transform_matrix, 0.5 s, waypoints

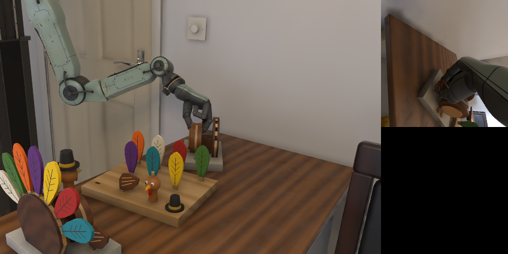R 672 -8 64, 18 -51 -84, 96 28 4, 1, tips 18 43 148, 30 64 150, 8 63 150, -13 52 67. Camera 925 -1183 477, -22 92 -32, 97 24 4
matrix: -0.218 0.959 0.181 0.672 0.811 0.281 -0.512 -0.008 -0.542 0.035 -0.840 0.064; gripper: 0.001; thumb: 0.018 0.043 0.148; index: 0.030 0.064 0.150; middle: 0.008 0.063 0.150; ring: -0.013 0.052 0.067

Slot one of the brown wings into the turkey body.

matrix: -0.220 0.959 0.180 0.672 0.811 0.282 -0.513 -0.009 -0.543 0.033 -0.839 0.064; gripper: 0.010; thumb: 0.019 0.038 0.148; index: 0.030 0.071 0.150; middle: 0.008 0.071 0.150; ring: -0.013 0.051 0.069
